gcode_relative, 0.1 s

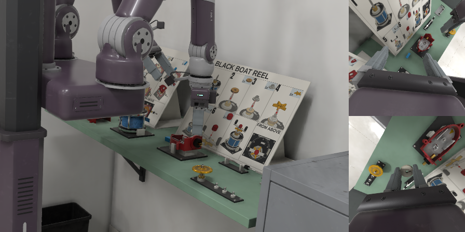R 352 -135 112, 2 -1 -100, 62 79 0, 33. L 424 146 218, 34 -61 -71, -87 -49 1, 94. Base. Camera -616 -1272 511, 59 77 -24, 80 -59 8

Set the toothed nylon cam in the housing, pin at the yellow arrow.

T1 G91 G1 X9.5 Y24.9 Z0.6 A0.2 B0.1 C8.1 S0.0
